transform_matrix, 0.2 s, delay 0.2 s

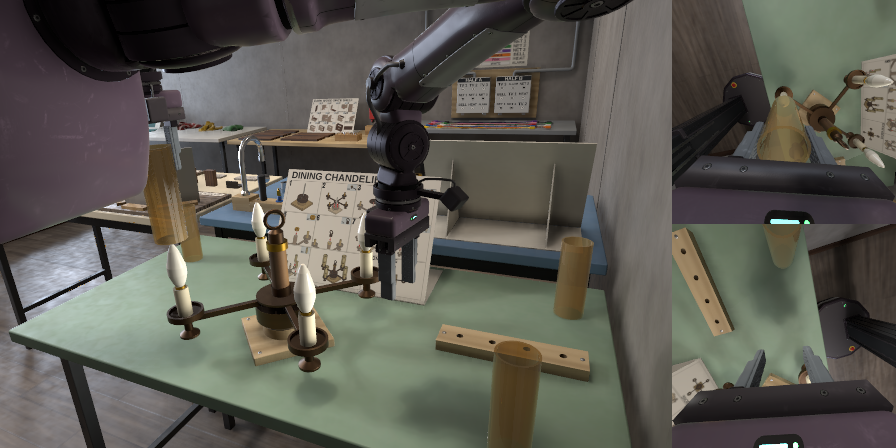R 366 -320 996, -1 0 -100, -97 24 0, 53. L 353 94 1162, 1 -1 -100, 93 -36 1, 57. Base. Camera -231 -474 1308, 87 36 -33, 37 -93 -5
right matrix: -0.241 -0.970 -0.005 0.366 -0.970 0.241 -0.001 -0.320 0.003 0.005 -1.000 0.996; gripper: 0.053
left matrix: 0.355 0.935 0.008 0.353 0.935 -0.355 -0.007 0.094 -0.004 0.010 -1.000 1.162; gripper: 0.057
base: 0.000 0.000 0.000

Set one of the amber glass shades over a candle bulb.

right matrix: -0.242 -0.970 -0.006 0.365 -0.970 0.242 -0.002 -0.320 0.003 0.005 -1.000 0.996
left matrix: 0.356 0.934 0.009 0.353 0.934 -0.356 -0.007 0.095 -0.004 0.011 -1.000 1.145; gripper: 0.051
